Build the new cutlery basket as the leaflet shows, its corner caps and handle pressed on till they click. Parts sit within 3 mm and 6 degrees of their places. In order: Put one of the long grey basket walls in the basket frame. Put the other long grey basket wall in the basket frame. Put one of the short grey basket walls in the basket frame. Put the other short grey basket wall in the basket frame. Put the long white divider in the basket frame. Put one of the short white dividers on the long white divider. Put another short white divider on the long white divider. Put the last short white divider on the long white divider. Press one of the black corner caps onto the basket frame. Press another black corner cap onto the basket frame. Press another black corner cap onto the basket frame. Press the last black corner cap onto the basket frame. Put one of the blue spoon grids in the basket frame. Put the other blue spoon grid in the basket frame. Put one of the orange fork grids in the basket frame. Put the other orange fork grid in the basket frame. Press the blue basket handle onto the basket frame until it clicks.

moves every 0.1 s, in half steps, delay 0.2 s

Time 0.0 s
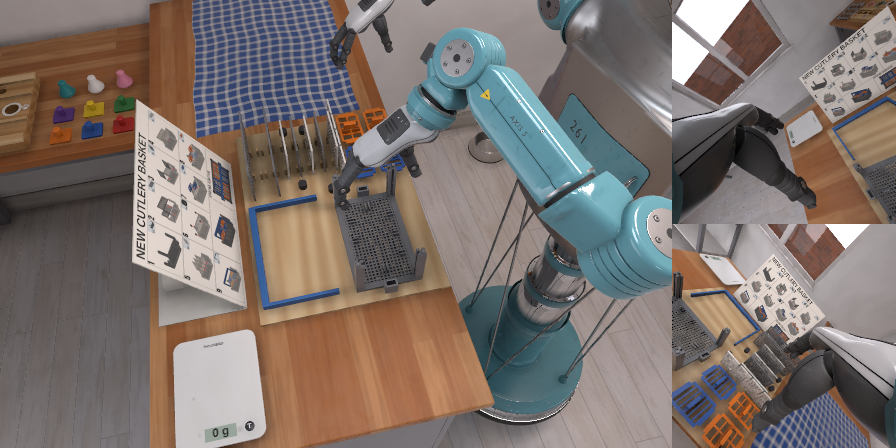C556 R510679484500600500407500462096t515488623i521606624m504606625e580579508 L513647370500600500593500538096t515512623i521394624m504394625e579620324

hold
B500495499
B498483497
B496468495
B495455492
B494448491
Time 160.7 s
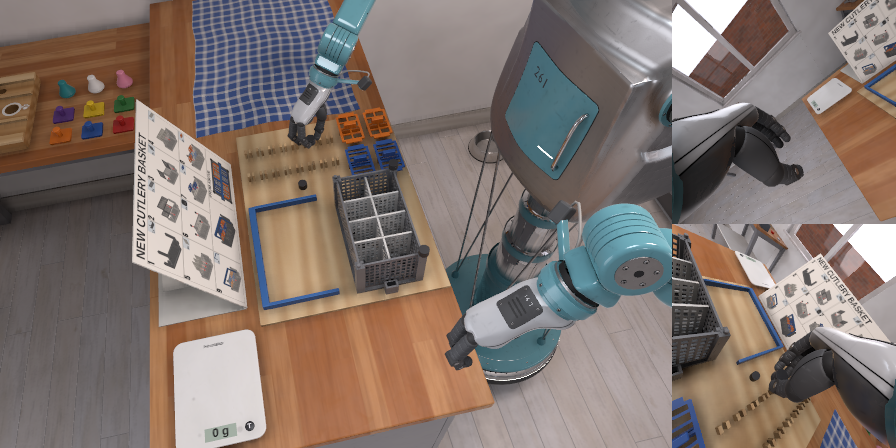C556 R482717455500600500425500434014t515533624i521562625m504562625e530649534 L543657312500600500594500533040t515481624i521426625m504426625e634634309

R541500432499498498500e482508459
R533502449
R523502464t500509497i499494498m501496499
R514504477t500508498i499495499m501497499
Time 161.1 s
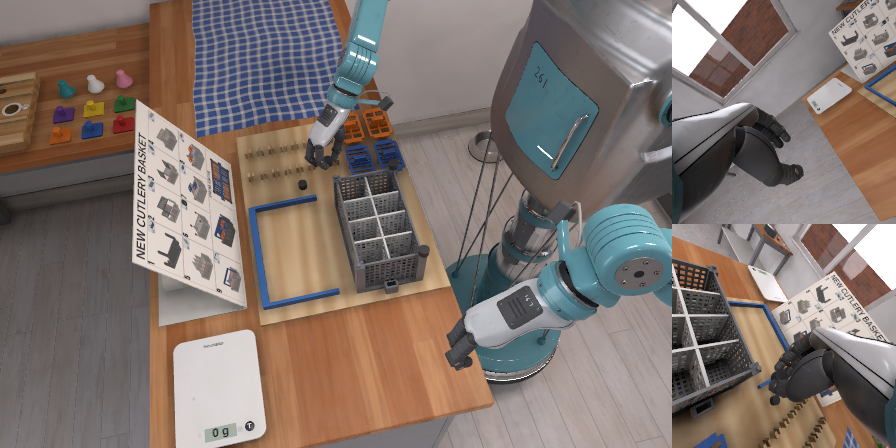C556 R491717441500600501425501433014t515533624i521562625m504562625e527651526 L543657311500600500594500533040t515481624i521426625m504426625e634635309

R509506487
R504506493
R501504496
hold
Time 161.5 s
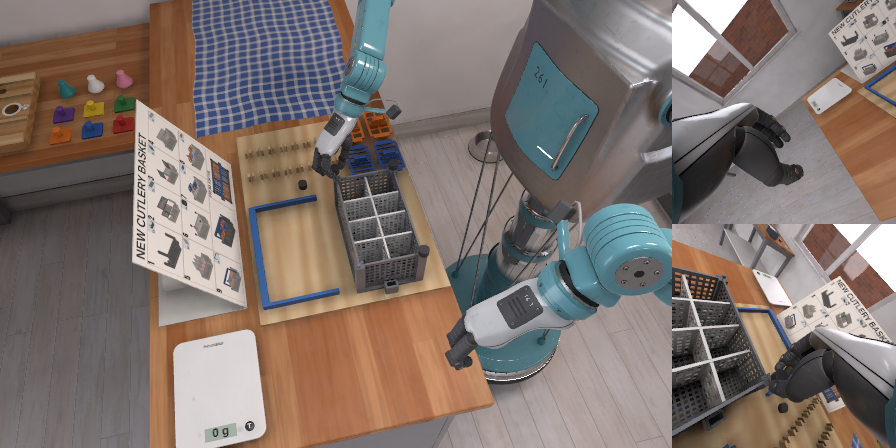C556 R493718437501600500425501433015t515532624i521562626m504562625e526652523 L543657312500600500594500533040t515481624i521426625m504426625e634635309

hold
hold
R500502500501500502500t501512496i500493497m500496498
R499506498t501513496m500495498
R501510498
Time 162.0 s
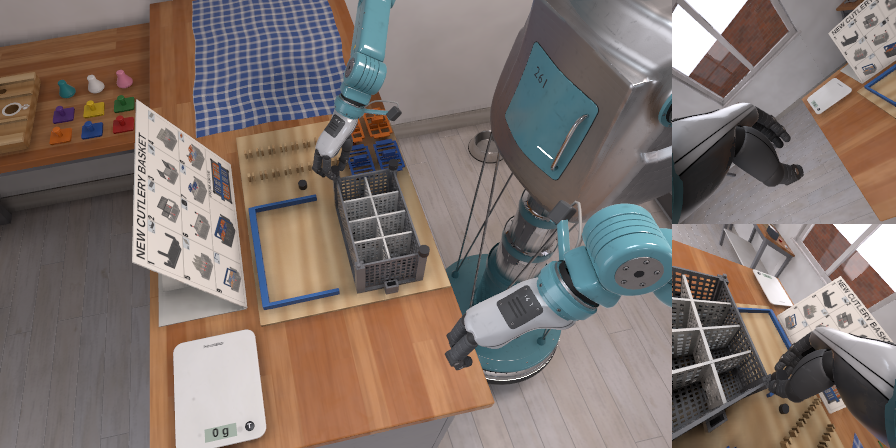C556 R493718437500600500425500433015t515532624i521562625m504562625e526653523 L543657312500600500594500533040t515481624i521426625m504426625e634635309

R499510498498500501500
R499510498
R500510500
R502510499
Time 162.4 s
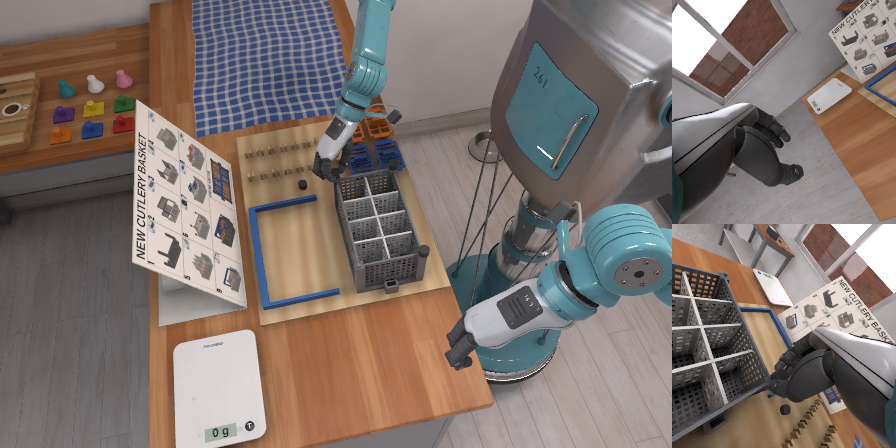C556 R493720436499600500425499433014t515533624i521562625m504562625e526654522 L543657312500600500594500533040t515481624i521426625m504426625e634635309

R502512499t501513496i499492498
R500500500t501515495i499490497m500494498
hold
hold
